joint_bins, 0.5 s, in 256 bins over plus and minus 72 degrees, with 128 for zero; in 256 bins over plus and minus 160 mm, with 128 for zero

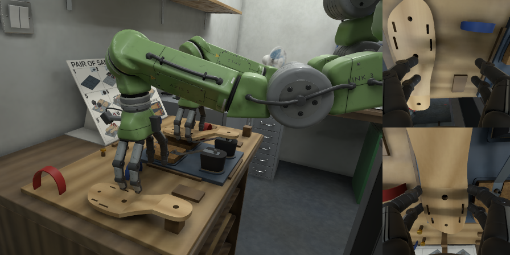R joints -20 -19 73 52 128 137 60, 460 -57 71, -1 -1 -100, 2 100 -1, 72, tips 18 -46 147, 18 41 146, -18 45 147, -18 -49 146. L joints 8 -28 85 46 131 140 -149, 443 231 74, -9 -9 -99, 3 -100 9, 98, tips 19 57 147, 18 -57 147, -18 -56 147, -18 57 146. Torso joints 772. Base. Camera 155 671 365, 36 -87 -33, -91 -41 7

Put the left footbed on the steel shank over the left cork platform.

128 128 128 128 128 128 128 114 128 128 128 128 128 128 128 128 128 128 128 128 137 130 121 133 132 112 124 198 128 128 128 128 128 128 128 128 128 128 128 128 128 128 128 128
